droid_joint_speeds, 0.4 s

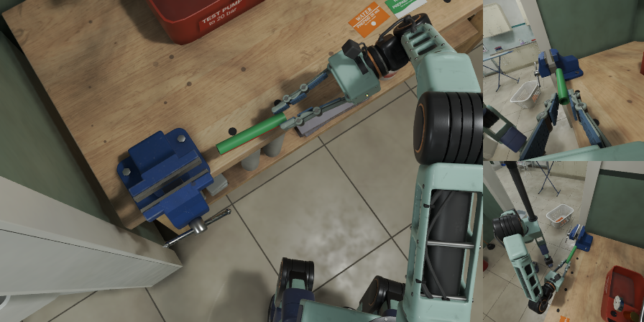R joints -13 55 -10 83 -122 -99 -148, 443 263 943, -57 73 -36, 79 62 0, 24. Torso joints 324. Camera 109 278 1813, 25 6 -97, 21 -98 -1

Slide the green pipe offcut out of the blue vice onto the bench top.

[0.12, 0.00, -0.09, 0.14, 0.41, 0.25, 0.07, 0.91, 0.001]
